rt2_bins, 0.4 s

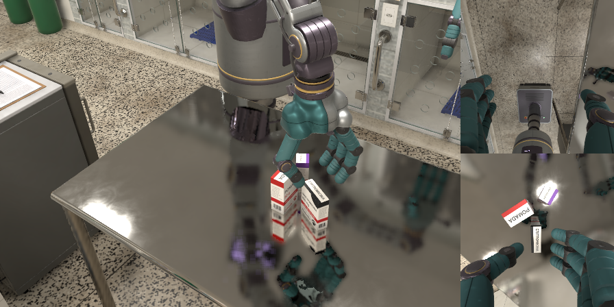R 637 -669 1061, 4 4 -100, 51 86 5, 63, tips 0 -47 232, 37 44 234, 0 44 235, -37 44 234. L 751 -38 1184, 0 0 -100, 0 -100 0, 202, tips 0 120 232, 37 -117 234, 0 -117 234, -37 -117 234. Camera 1055 -1463 1849, -51 59 -63, 79 61 -7

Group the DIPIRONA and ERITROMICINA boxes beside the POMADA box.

0 99 150 185 128 128 128 109 128 111 128 128 146 128 128 145 128 128 145 128 128 128 128 128 128 128 0 128 128 128 128 128 128 128 128 128 128 128 128
